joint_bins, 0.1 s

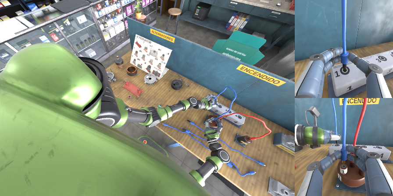R joints 23 -15 98 88 -69 -10, 547 -229 116, 99 13 -2, 13 -99 10, 9, tips 0 -14 145, 12 13 146, -12 12 146. L joints -28 23 59 83 -32 3, 719 -160 122, 93 -33 -16, -34 -93 -9, 9, tips 0 16 144, 12 -10 146, -12 -12 147. Torso joints 690. Base. Camera 84 39 827, 38 29 -88, 61 -79 0

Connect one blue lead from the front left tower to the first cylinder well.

128 128 128 128 128 128 0 128 128 128 128 128 128 128 128 128 128 128 128 128 128 128 0 128 128 128 128 128 128 128 128 128 128 128 128 128
